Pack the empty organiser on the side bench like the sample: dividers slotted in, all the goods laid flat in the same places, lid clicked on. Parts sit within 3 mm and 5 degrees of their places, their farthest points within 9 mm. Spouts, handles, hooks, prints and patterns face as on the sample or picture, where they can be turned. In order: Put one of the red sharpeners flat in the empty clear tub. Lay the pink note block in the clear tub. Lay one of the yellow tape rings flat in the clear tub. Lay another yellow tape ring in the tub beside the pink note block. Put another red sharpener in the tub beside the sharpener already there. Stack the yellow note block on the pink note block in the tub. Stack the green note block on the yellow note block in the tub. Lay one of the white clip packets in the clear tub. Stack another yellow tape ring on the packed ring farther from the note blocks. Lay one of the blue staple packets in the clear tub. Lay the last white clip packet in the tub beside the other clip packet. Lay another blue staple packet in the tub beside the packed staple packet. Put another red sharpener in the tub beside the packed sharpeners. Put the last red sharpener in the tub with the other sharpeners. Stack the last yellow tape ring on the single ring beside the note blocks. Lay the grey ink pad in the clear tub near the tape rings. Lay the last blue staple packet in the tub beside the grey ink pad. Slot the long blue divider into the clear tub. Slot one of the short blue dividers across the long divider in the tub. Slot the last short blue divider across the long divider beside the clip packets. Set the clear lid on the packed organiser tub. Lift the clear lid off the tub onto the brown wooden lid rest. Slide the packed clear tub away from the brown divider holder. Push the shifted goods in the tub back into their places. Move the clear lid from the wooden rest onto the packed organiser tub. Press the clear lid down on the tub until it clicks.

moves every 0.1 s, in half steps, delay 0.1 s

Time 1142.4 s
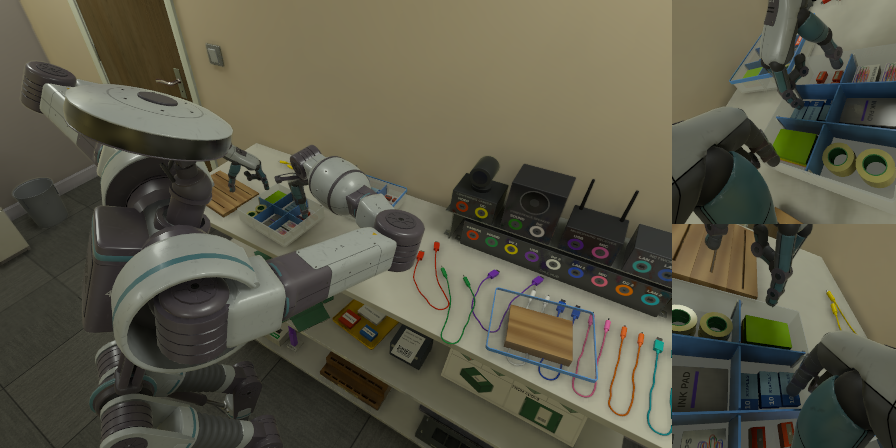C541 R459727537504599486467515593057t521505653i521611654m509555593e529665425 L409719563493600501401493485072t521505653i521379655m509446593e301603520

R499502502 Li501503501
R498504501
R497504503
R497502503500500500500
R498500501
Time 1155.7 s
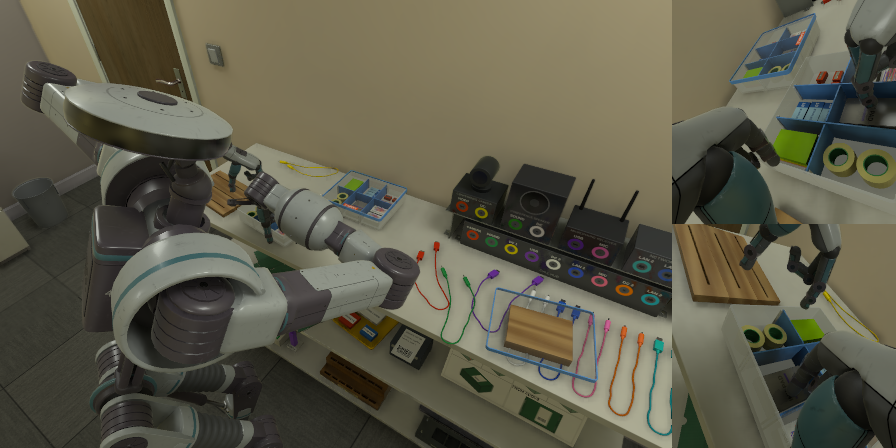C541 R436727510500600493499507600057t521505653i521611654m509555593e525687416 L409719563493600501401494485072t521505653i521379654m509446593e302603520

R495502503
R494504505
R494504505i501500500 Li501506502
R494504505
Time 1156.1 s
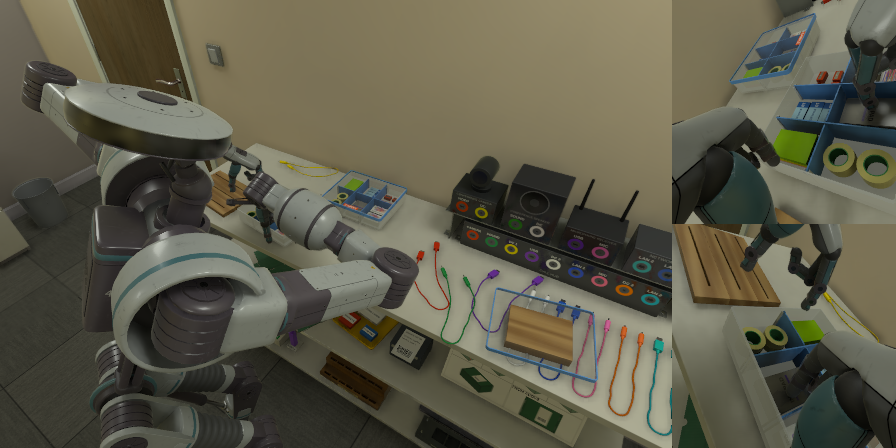C541 R435727510500600493500507600056t521505653i521610655m509555593e525687416 L409719563493600501401493485072t521505653i521379654m509446593e302603520

R494504505i501501500
R494504505i501501500
hold
R499502502
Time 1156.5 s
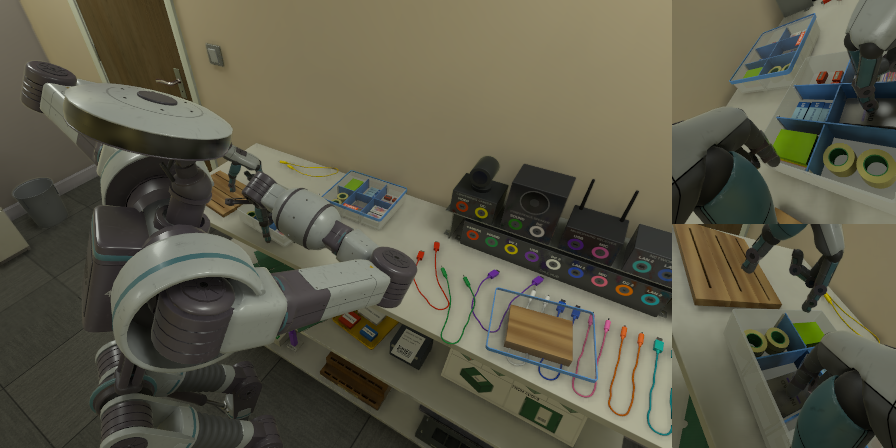C541 R434727511500600493500507600057t521505653i521610655m509555593e524688417 L409719563493600501401494485072t521505653i521379655m509446593e301603520

R499496502i501501500
R499480502
R499464502
R499454502i499500500
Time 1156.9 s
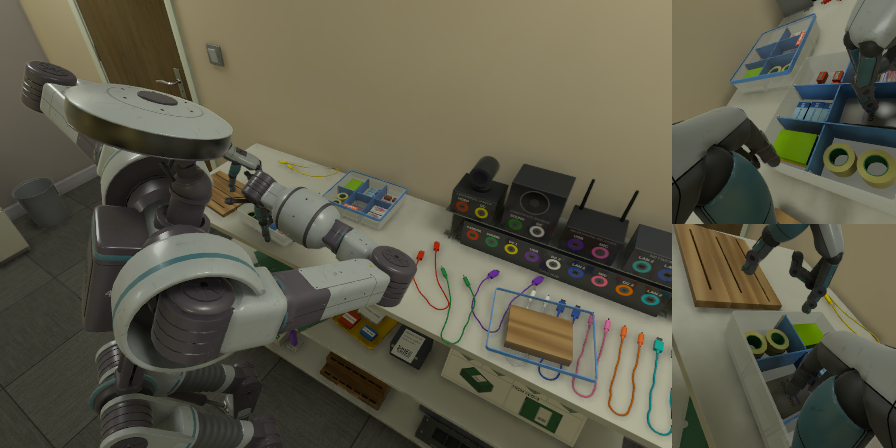C541 R434725511500600493499507600057t521505653i522611655m509555593e524687418 L409719563493600501401494485072t521505653i521380655m509446593e301603520

R501450504
R511460512498496499500e507470512 Li501505500
R522474524498492499500e510470507
R531488535498490501500
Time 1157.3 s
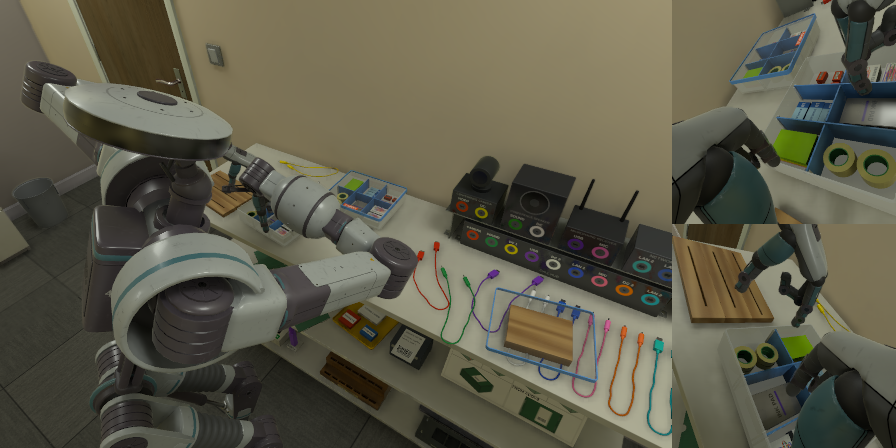C541 R434716512500600492498508600057t521505653i521611655m509555593e525682420 L409719563493600501401494485072t521505653i521379655m509446593e301603520

R538496541496488501500e510476503
R541500544496484499500e521448506
R540500546498484499500e521440506 Li501506502
R541500544498486499500e511462504
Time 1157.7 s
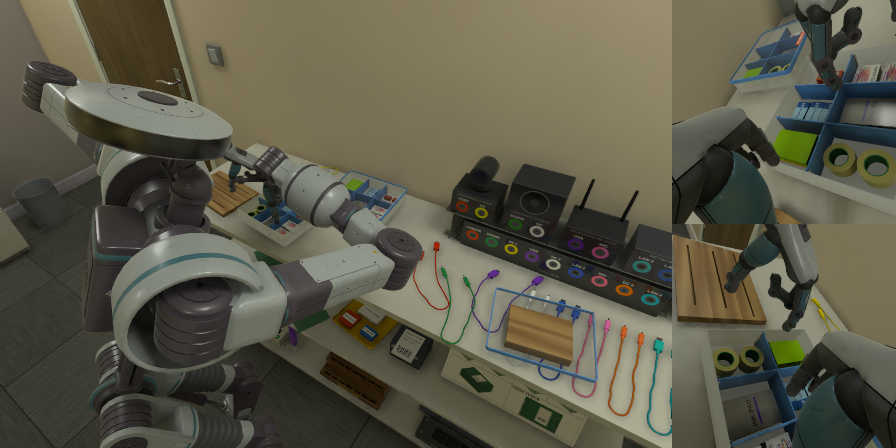C541 R442714520501599490489510599057t521505653i521611655m509555593e528674422 L410719563493600501401493485072t521505653i521379654m509446593e302603520

R541500544498486501500e503482505
R541502544498486501500e500488506
R539502543498486499500
R534502540498486499500
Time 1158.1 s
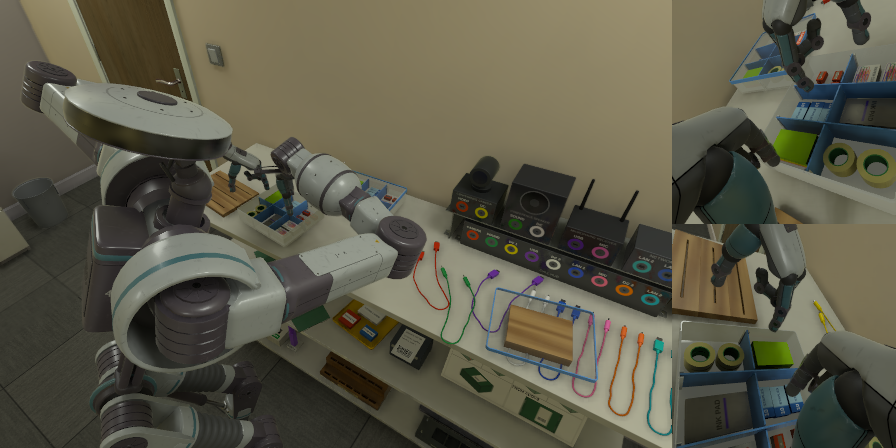C541 R451714529502599488478513597057t521505653i521611655m509555593e529668423 L409719563493600501401494485072t521505653i521379655m509446593e301603520

R530502532498488499500
R522500524498492499500
R514500515
R506500508500498500500
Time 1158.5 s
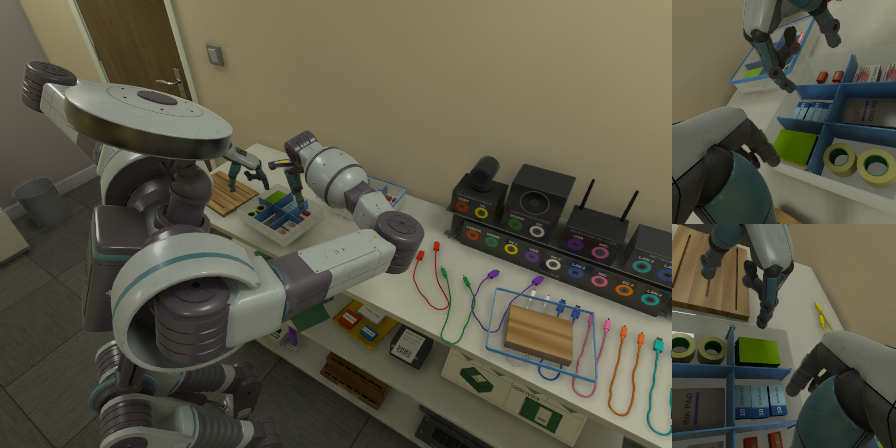C541 R457714536504599486470515594057t521505653i521611655m509555593e528666425 L409719563493600501401494485072t521505653i521379655m509446593e301603520

hold
hold
hold
R497504497501502498500
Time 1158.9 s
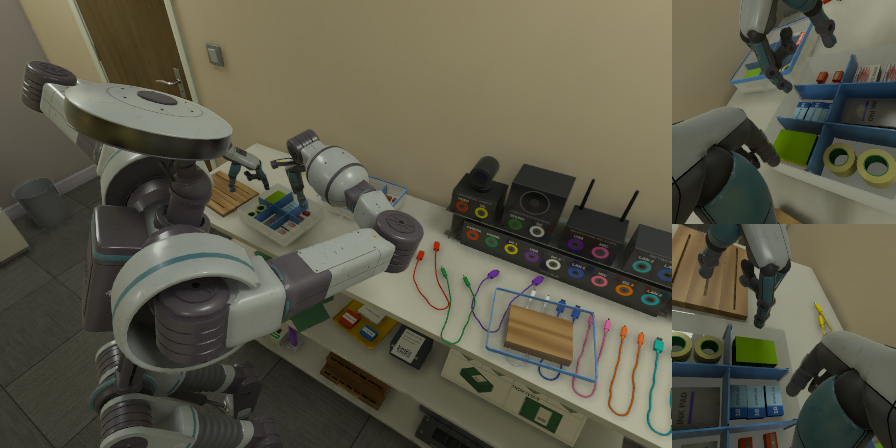C541 R458714537504599486469515594057t521505653i521611655m509555593e527666426 L409719563493600501401494485072t521505653i521379655m509446593e301603520

R494508494500504500500
R488512490498506499500
R483516486496508499500
R474522482496510499500
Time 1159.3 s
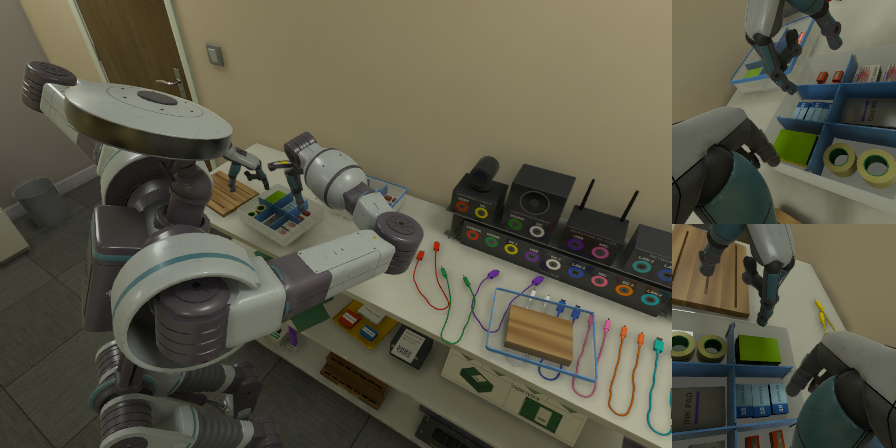C541 R456716535504599485472515595057t521505653i521611655m509555593e527667425 L410719563493600501401494485072t521505653i521380655m509446593e301603520

R472526477496512499500
R474526475494512498500e495506503
R474524477494512498500e494504505
R475524480496512499500e493510504
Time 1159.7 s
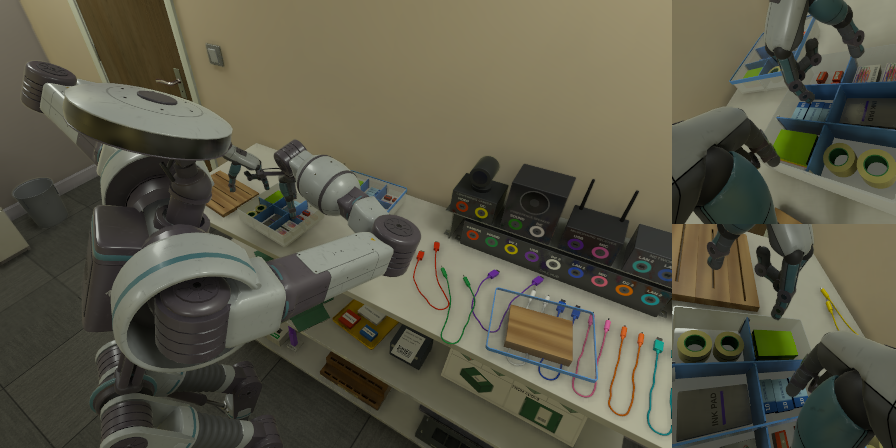C541 R451721530504598482481519596057t521505653i521611655m509555593e526669425 L409719563493600501401494485072t521505653i521379655m509446593e301603520

R475524480496512501500e493514502
R485520489
R493516496498502499500
R498510499
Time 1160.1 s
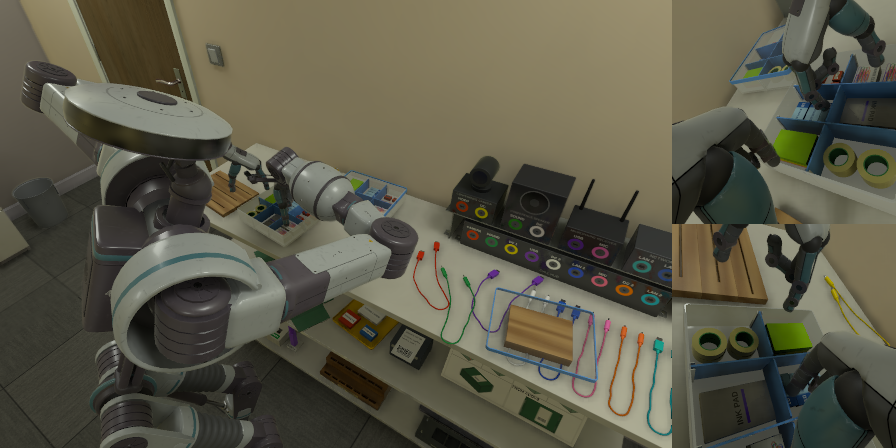C541 R446725526502598479487521597057t521505653i521611655m509555593e525672426 L409719563493600501401494485072t521505653i521379655m509446593e301603520

R500506500
R499504502
hold
Li502505501
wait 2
R500502500i500500499
hold
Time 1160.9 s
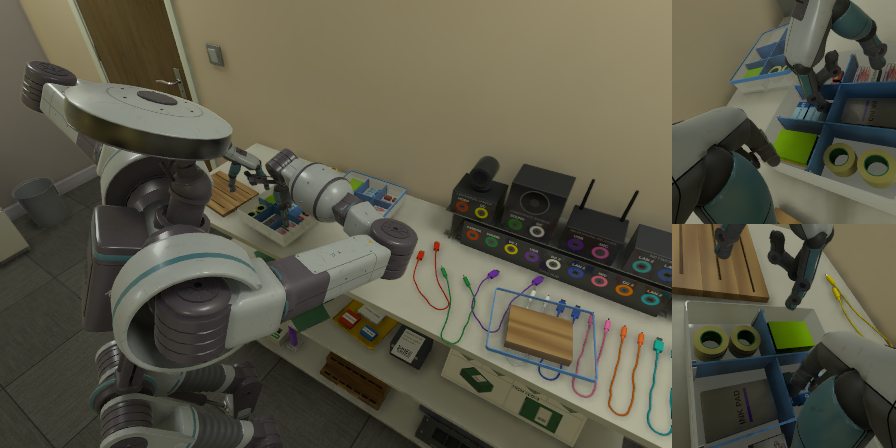C541 R446726526503598479487521597057t521505653i521611655m509555593e525672426 L409719564493600501401494485072t521505653i522379654m509446593e301603520

R499504498
R499502498
R498500499
R499494502 Li501506501
R499482502i501500501
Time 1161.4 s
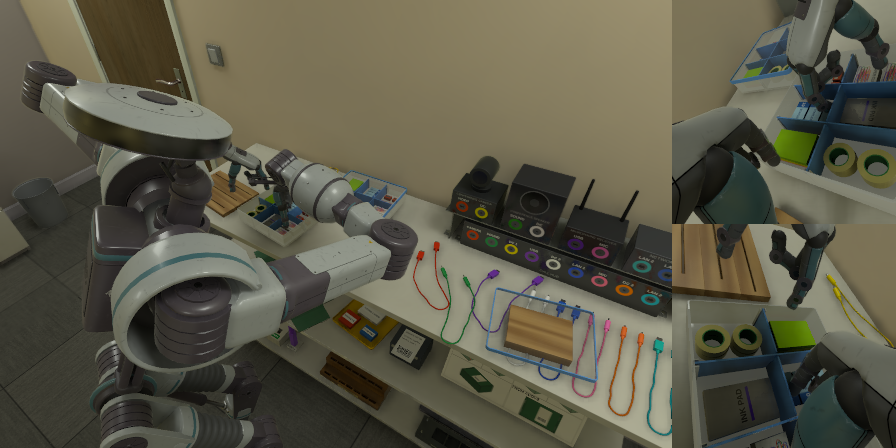C541 R446726525503598479487521597057t521505653i521611654m509555593e525672426 L409719564493600501401494485072t521505653i522379654m509446593e301603520

R500470500i500500501
R500460500 Li500505502
R498456499
R495462490504498501500
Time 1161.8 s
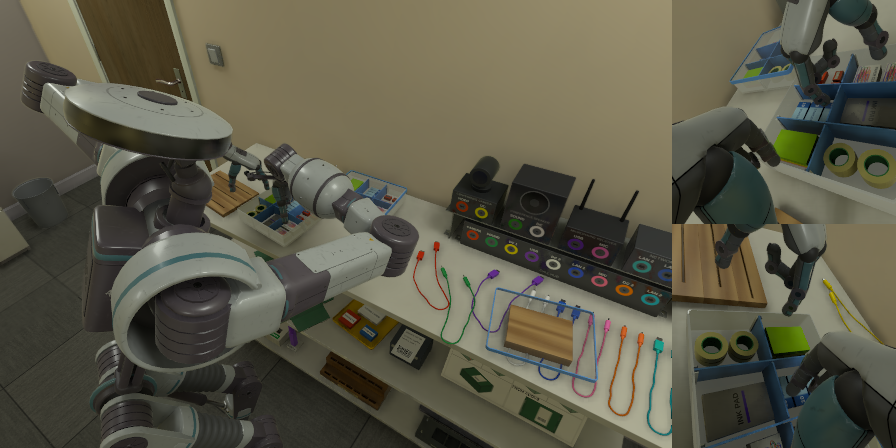C541 R446720525503598479487521597057t521505653i521611655m509555593e525670426 L410719564493600501401494485072t521505653i522379655m509446593e301603520

R492474479508496502500t500497500i500503500
R488486465512494502500t500494500i500506500
R483496455514492502500t500491500i500509500e526510462
R480500450516490503500t500489500i500509500 Li501505500
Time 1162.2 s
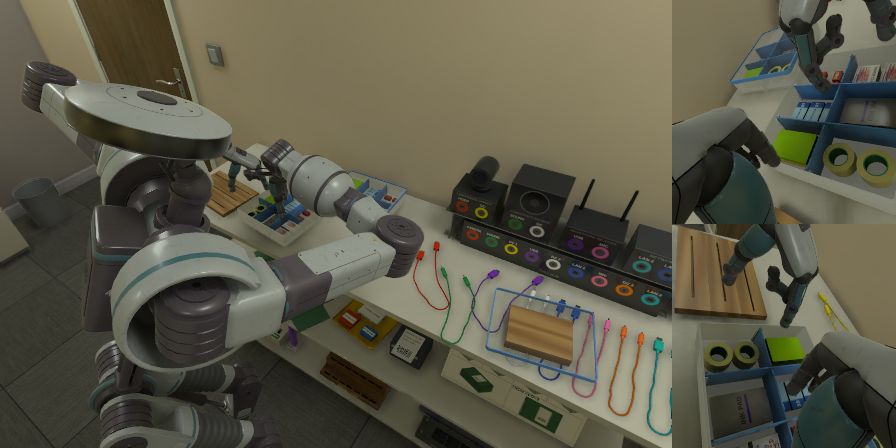C541 R444714521502599485484515598061t521503653i521614655m509555593e528669423 L409719563493600500401494485072t521505653i521380655m509446593e301603520

R482500450515490505500t500489499i500509499
R484502455513492504500t500490498i500509498
R486502464511494504500 Li501505501
R489502476508496502500i501504499
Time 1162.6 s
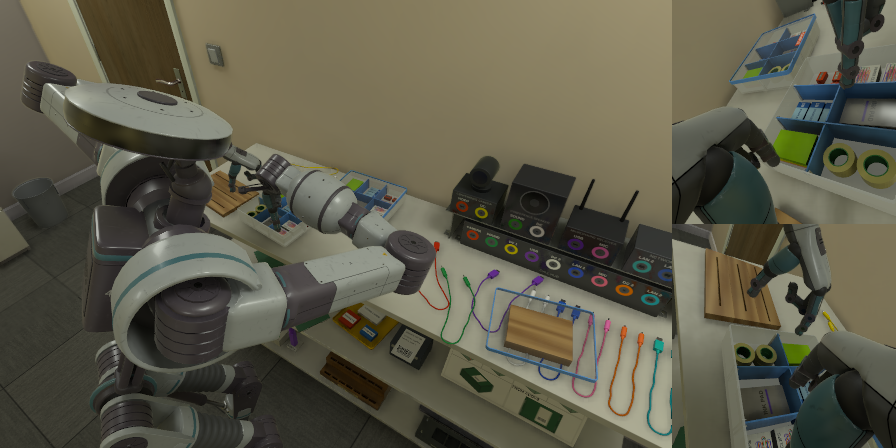C541 R440714511501600497478503597080t521489653i521626654m509555593e534673413 L410719563493600500401494485072t521505653i521379654m509446593e301603520

R494502486504498501500
hold
hold
hold
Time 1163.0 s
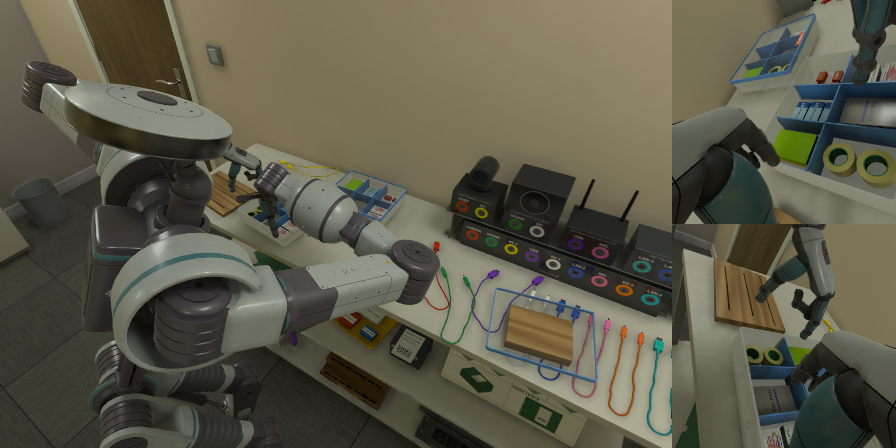C541 R438714507500600501476499597086t521486652i522630653m509555593e535676410 L409719563493600501401494485072t521505653i521379654m509446593e301603520

R499504502
R499510502
R500520500
R502530501
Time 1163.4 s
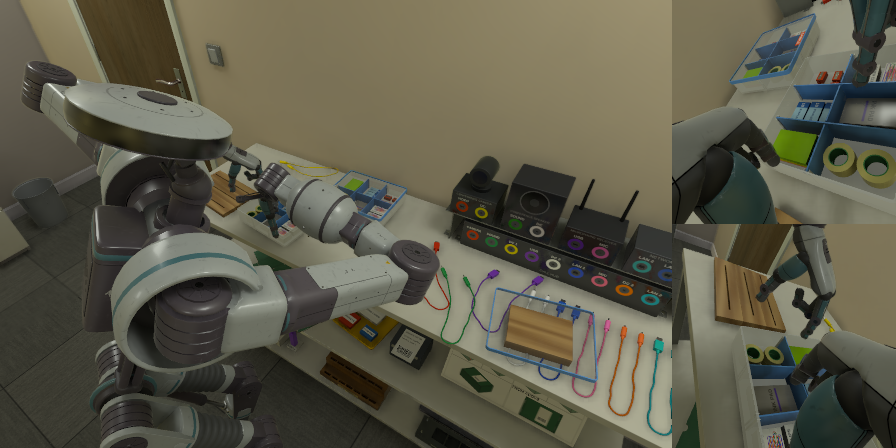C541 R438715507500600501476499597086t521486652i522630653m509555593e535676410 L409719563493600501401494485072t521505653i521379654m509446593e301603520

R502538501
R502542501e499516489
R502542501
R500538500
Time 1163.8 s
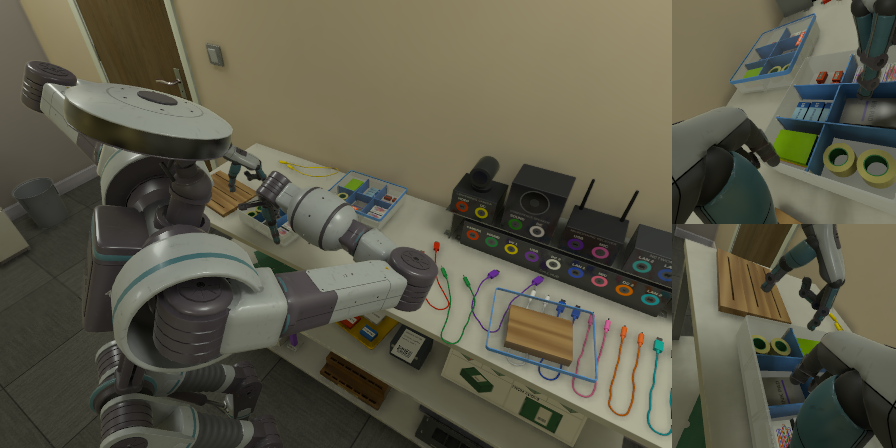C541 R439722507500600501476499597086t521486652i522630653m509555593e534680408 L409719563493600501401494485072t521505653i521379654m509446593e301603520

R500528500 Li501505502
R502518501
R500512500
R499508502
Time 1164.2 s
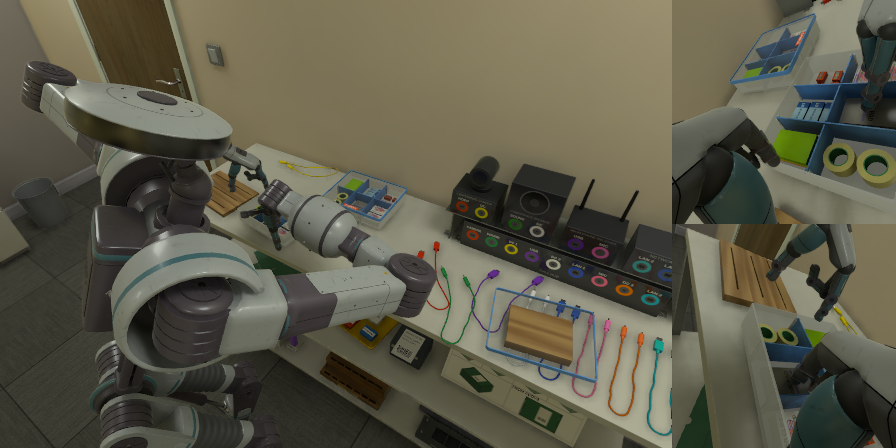C541 R439728507499600501476499597086t521486652i522630653m509555593e533683406 L409719563493600501401494485072t521505653i521380655m509446593e301603520

hold
hold
hold
Li501505500
Ri499500500 Li502504500
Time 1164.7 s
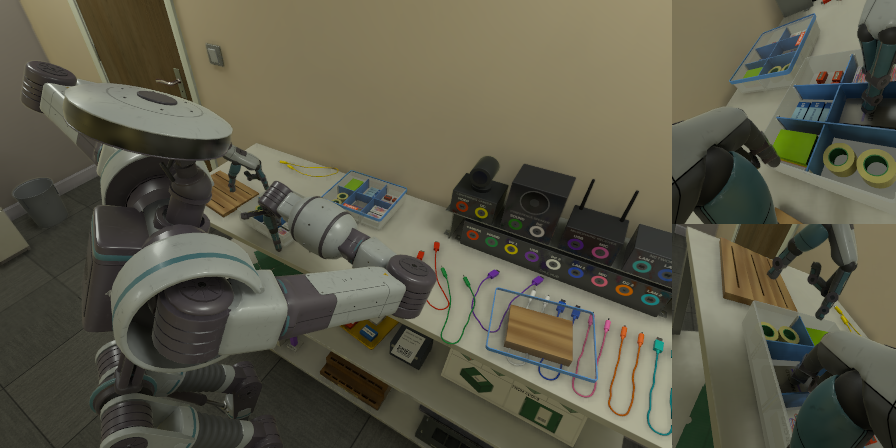C541 R439729507499600501476499597086t521486652i522630653m509555593e533684406 L409719563493600501401494485072t521505653i521380655m509446593e301603520

R498502501
R497502503
R495502503
R495502503 Li501505501
